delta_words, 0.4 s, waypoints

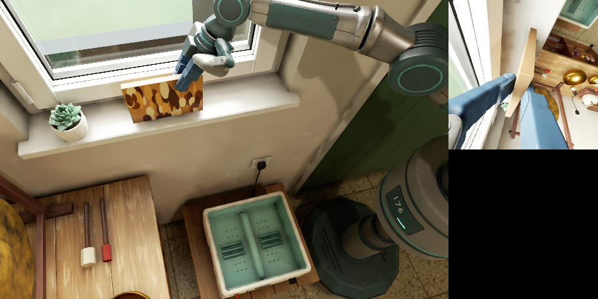R -73 628 516, -48 87 -14, 27 -1 -96, 15. Camera 1096, 5 88 47, 100 -6 0

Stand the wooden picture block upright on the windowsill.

R left 1 down 3 tipaway 0 open 28
